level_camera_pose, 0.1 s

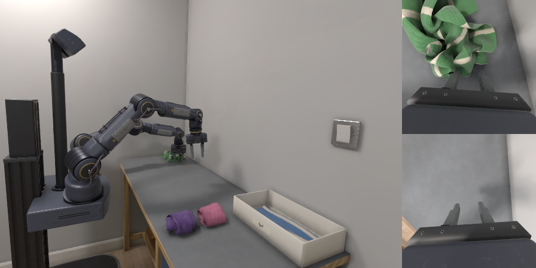R -7 299 1240, 11 99 2, 97 -11 21, 44. L -152 452 1707, -1 96 28, 100 0 2, 44. Base. Camera 1231, 1 14 99, 100 -4 0
R498575560511599502597489521044 L462613677499596528600500502044 B500500500

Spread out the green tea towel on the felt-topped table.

L462613677500596528600500502004
